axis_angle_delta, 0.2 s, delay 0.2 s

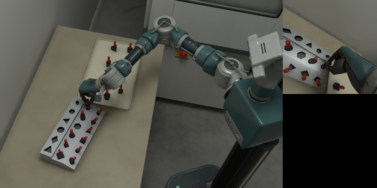R 575 -378 896, 2 1 -100, 75 -66 1, 0, tips 15 36 125, 16 58 126, 7 44 67, -10 41 59, -22 41 54. Base. Camera 803 566 2213, -28 -55 -79, -94 34 10

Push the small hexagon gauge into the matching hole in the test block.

position: 0.0 0.1 -1.2; rotation: -0.43 0.34 0.83 0.1; gripper: 0.0; thumb: 0.1 0.8 -0.2; index: 0.1 -0.8 -0.2; middle: 0.0 0.0 0.1; ring: 0.0 0.0 0.0; little: 0.0 0.0 0.0
base: 0.0 0.0 0.0
